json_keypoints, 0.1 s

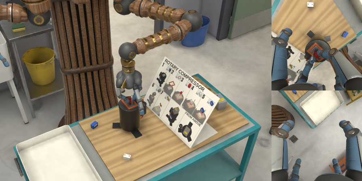R 532 -514 443, 25 13 -96, 37 -93 -3, 195, tips 0 -110 179, 109 0 179, 0 109 179, -109 0 179. L 622 130 214, 2 1 -100, 27 -96 -1, 12, tips 0 15 178, 116 0 177, 0 -16 178, -129 0 171. Base. Camera 1860 -166 1359, -73 19 -65, 26 97 -1
{"right": {"points": [502.4, -529.2, 558.6, 492.6, -413.8, 446.4, 571.9, -614.0, 440.4], "thumb": [0.0, -109.6, 178.9], "index": [109.4, 0.0, 179.0], "middle": [0.0, 109.4, 179.0], "ring": [-109.4, 0.0, 179.0]}, "left": {"points": [620.1, 128.5, 333.8, 626.4, 114.9, 213.7, 618.0, 145.4, 214.0], "thumb": [0.0, 14.9, 178.0], "index": [115.5, 0.0, 176.9], "middle": [0.0, -16.3, 178.1], "ring": [-129.4, 0.0, 170.8]}, "base": [0.0, 0.0, 0.000]}

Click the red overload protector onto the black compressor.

{"right": {"points": [502.2, -528.9, 558.7, 492.5, -413.6, 446.3, 571.8, -613.8, 440.6]}, "left": {"points": [619.8, 128.6, 328.1, 624.5, 120.4, 208.0, 619.1, 140.1, 208.2], "thumb": [0.0, -7.1, 163.6], "index": [115.6, 0.0, 176.7], "middle": [0.8, 16.7, 154.8], "ring": [-129.6, 0.0, 171.0]}, "base": [-0.1, 0.1, 0.000]}
